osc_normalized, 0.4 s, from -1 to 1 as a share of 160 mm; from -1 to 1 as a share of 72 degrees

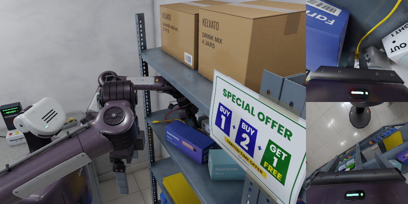R 361 -100 1575, 0 0 -100, 0 100 0, 110. L 550 482 1305, 42 -23 -88, 48 88 0, 11. Base. Camera 505 -537 2012, -14 87 -48, 99 13 -6

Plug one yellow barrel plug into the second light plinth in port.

[0.002, -0.003, -0.001, 0.000, 0.000, 0.000, -1.00, 0.008, -0.013, -0.038, -0.154, 0.069, 0.362, 0.99, 0.000, 0.000, 0.000]
